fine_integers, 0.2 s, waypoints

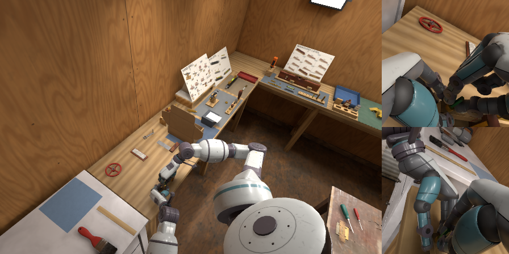R 379 -465 68, 16 10 -98, 80 56 19, 0, tips 22 50 152, 24 72 155, 9 56 79. L 381 -452 36, -35 -76 -55, -94 30 18, 11, tips 20 -44 152, 31 -77 155, 6 -72 154. Base. Camera 370 128 1191, -11 -69 -72, -99 5 11
37897,-46502,6834,13995,26881,2459,0,2205,5014,15241,2414,7163,15474,882,5574,7895,38149,-45223,3555,13817,-17130,5268,1058,2028,-4356,15245,3080,-7681,15481,593,-7226,15398,0,0,0

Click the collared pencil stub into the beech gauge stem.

37885,-46292,7098,13971,26878,2500,0,2204,5210,15192,2414,7064,15425,880,5582,7894,38162,-45228,3345,13813,-17162,5248,0,1966,-4603,15195,2976,-7633,15484,586,-7230,15399,11,1,1
